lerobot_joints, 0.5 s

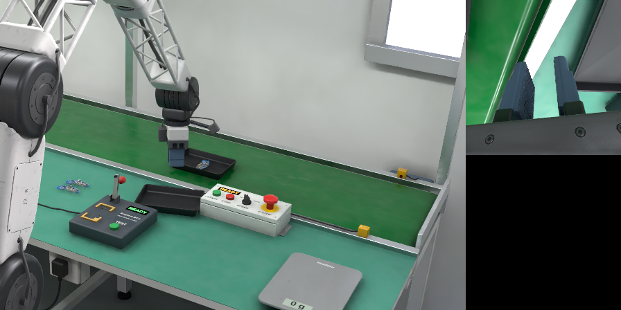R joints -52 18 27 94 -4 46 63, 528 627 74, -1 -9 -100, -15 -98 9, 24. Camera 37 -1099 922, 32 85 -42, 94 -33 6
{"j1.pos": -51.6, "j2.pos": 17.8, "j3.pos": 26.6, "j4.pos": 94.4, "j5.pos": -3.7, "j6.pos": 45.8, "j7.pos": 63.0, "grip.pos": 26}

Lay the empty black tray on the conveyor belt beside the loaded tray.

{"j1.pos": -49.9, "j2.pos": 15.1, "j3.pos": 28.8, "j4.pos": 98.7, "j5.pos": -1.9, "j6.pos": 42.6, "j7.pos": 78.3, "grip.pos": 26}
